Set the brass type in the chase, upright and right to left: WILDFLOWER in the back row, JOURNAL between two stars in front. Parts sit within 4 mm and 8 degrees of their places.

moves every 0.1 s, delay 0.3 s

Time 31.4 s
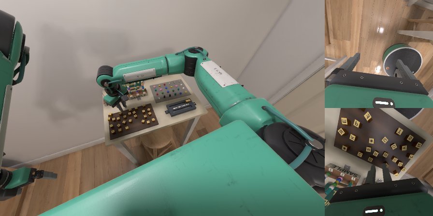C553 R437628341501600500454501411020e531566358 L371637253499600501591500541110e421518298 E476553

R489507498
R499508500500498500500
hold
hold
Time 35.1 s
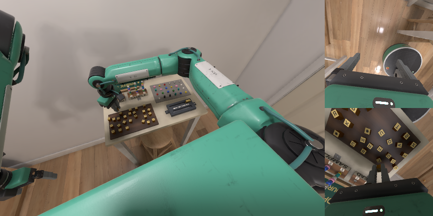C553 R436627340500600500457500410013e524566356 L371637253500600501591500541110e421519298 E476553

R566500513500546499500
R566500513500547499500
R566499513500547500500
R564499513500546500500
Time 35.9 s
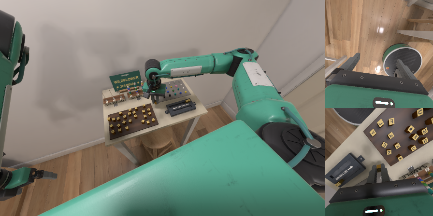C553 R493626353500600500404500529013e586566354 L370637253500600501591500541110e420519298 E476553

R563502512501545500500e553495466
R553502510501538499500
R539502507500528499500
R520504504500516500500
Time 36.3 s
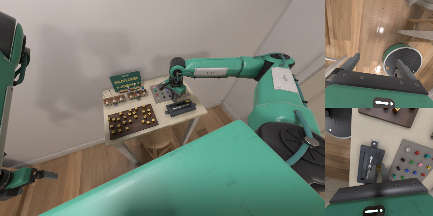C553 R520627359500600500442500582013e611564341 L370638253499600501591500541110e420519298 E476553

R506506501
R500504499
hold
hold
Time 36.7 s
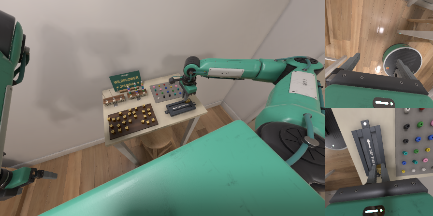C553 R530628361500600500466500594013e619564335 L370637253499600501591500541110e420519298 E476553

hold
hold
R498499499
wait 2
R499498499
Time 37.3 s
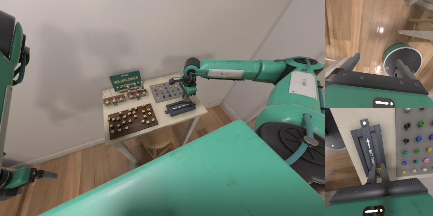C553 R530629361500600500466500594013e619564334 L370637253499600501591500541110e420519298 E476553

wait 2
R499505498
R499511498
R500513499
R500511499500499500500
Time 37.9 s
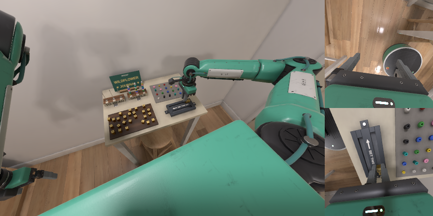C553 R530629361500600500466500594013e619564335 L370637253499600501591500541110e420519298 E476553

R500509499
R501507499
R503504500
R503501500
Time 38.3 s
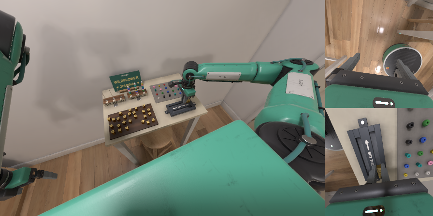C553 R530634361500600500466500594013e618566335 L370637253499600501591500541110e420519298 E476553

R502500500
hold
hold
hold
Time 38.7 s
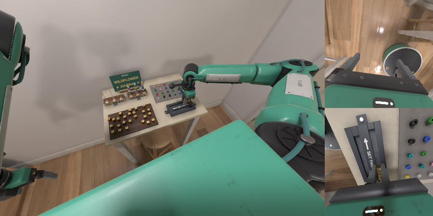C553 R531637362500600500465500594013e619566334 L370637253499600501591500541110e420519298 E476553

R499498499500500500510
R499498499500500500507
hold
R500499499
R500494499
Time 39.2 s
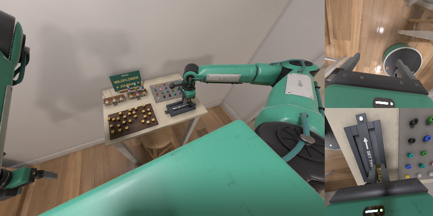C553 R531637362500600500465500594016e619567334 L370637253499600501591500541110e420519298 E476553

R500483499
R493479497
R480483493500501500500
R464489489
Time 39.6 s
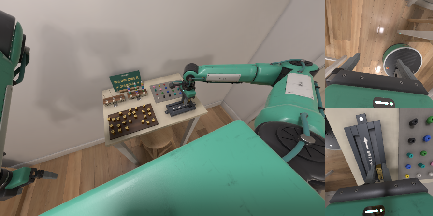C553 R531636362500600500465500594020e619566334 L370637253499600501591500541110e420519298 E476553

R450489485501501499500e460501531
R442490483501502500500e449500534
R440493482500502500500
R440496481500502500500
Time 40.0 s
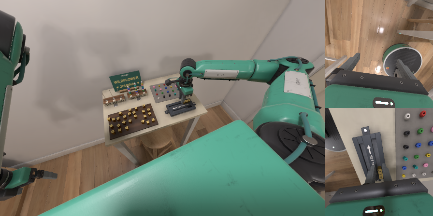C553 R521629359500600500466500594020e609566342 L370637253499600501591500541110e420519298 E476553

R441498481500502500500
R442499482
R441500482500501501500
R441499482500502501500e437503512
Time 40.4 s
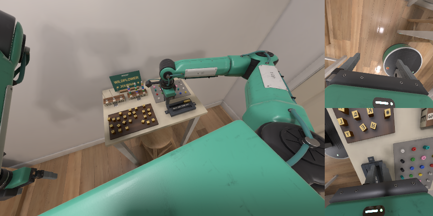C553 R499627352501600500468500595020e592567352 L370637253499600501591500541110e420519298 E476553

R441499483
R441499483501502500500
R442500482
R441500482500502501500
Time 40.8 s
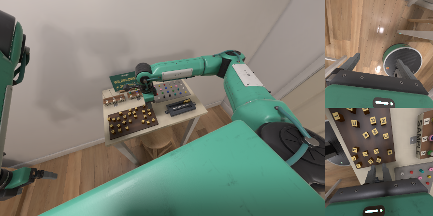C553 R471627344501600500471500596020e559569359 L371637253499600501591500541110e421519298 E476553

R442500483500502501500
R442501483
R441502482501501501500
R447503484500502501500
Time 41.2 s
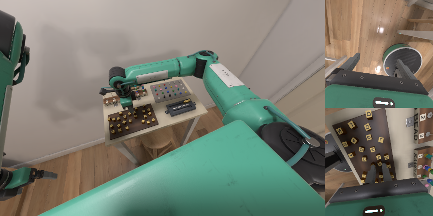C553 R450627338501600500473500596020e540570359 L371637253499600501591500541110e421519298 E476553

R458502488
R474503493
R489506497501500501500
R499507499
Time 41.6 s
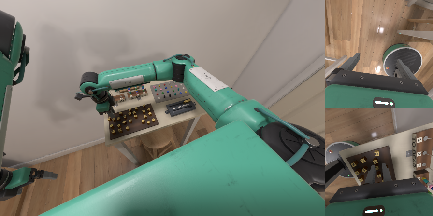C553 R426628331501600500476500597020e516571352 L371637253499600501591500541110e421519298 E476553

R502504500
hold
hold
hold
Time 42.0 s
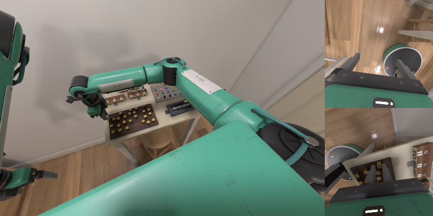C553 R419630329501600500476500597020e509572349 L371637253500600501591500541110e421519298 E476553

hold
hold
R502499500
hold
R502499500
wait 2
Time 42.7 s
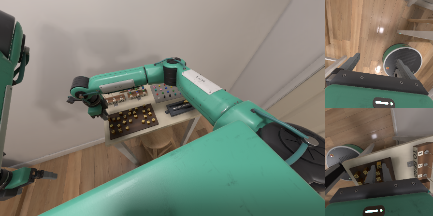C553 R419631329500600500476500597020e510573349 L371637253500600501591500541110e421519298 E476553

R501504499
R501509499
R501512499
R501511499
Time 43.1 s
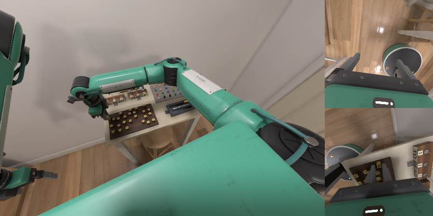C553 R419631329500600500476500597020e510573350 L371637253500600501591500541110e421519298 E476553

R501508499
R501505500
R501502500
hold
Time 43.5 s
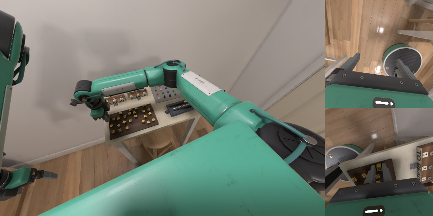C553 R419636329500600500476500597020e510575349 L371637253500600501591500541110e421519298 E476553

hold
R501499499500500500480
hold
hold
hold
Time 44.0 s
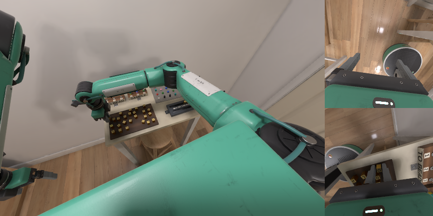C553 R419637329500600500476500597020e510576349 L371637253500600501591500541110e421519298 E476553

R501498500
R501493500
R501487499
R501480499
R503476500
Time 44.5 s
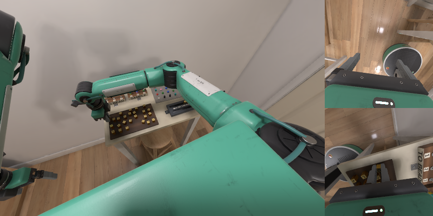C553 R419637329500600500476500597013e510576349 L371637253500600501591500541110e421519298 E476553

R515481504
R531490508
R548495513500499500500
R560494516500498500500
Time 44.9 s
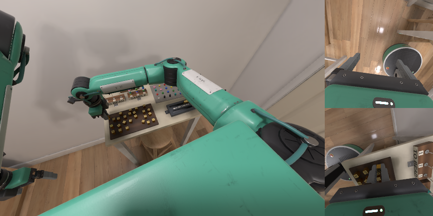C553 R420630329500600500476500597013e510572350 L371637253500600501591500541110e421519298 E476553

R565495518499498500500
R566497517499498499500
R565499517500498499500
R565499517500498499500
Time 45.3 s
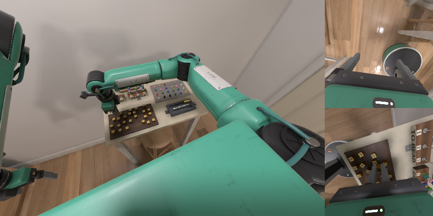C553 R437627334500600501475499597013e527570356 L371637253500600501591500541110e421519298 E476553

R566499517500498499500
R566499517499498499500
R564499517
R565500517500498500500e566492483
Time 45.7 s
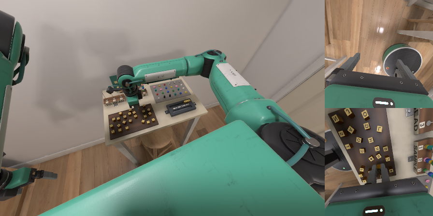C553 R463626342500600501472499596013e555570360 L371637253500600501591500541110e421519298 E476553

R565500517500498500500
R564499517500498499500
R564500517500498499500
R561501516500498499500
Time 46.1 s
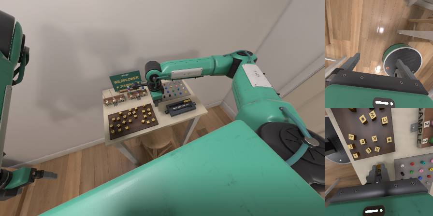C553 R494626350500600500469499595013e590567352 L370637253500600501591500541110e420519298 E476553

R552502514
R539502510500499500500
R521504505
R507506501
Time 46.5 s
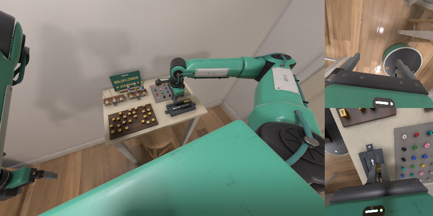C553 R517627357500600500467500594013e608565343 L370637253499600501591500541110e420519298 E476553

hold
R498501499
hold
R500499499
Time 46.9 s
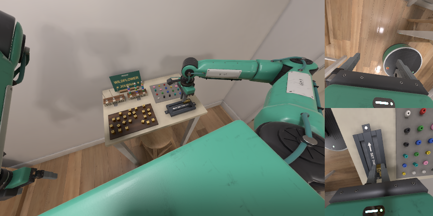C553 R528629360500600500466500594013e617565336 L370637253499600501591500541110e420519298 E476553

hold
hold
R498498499
hold
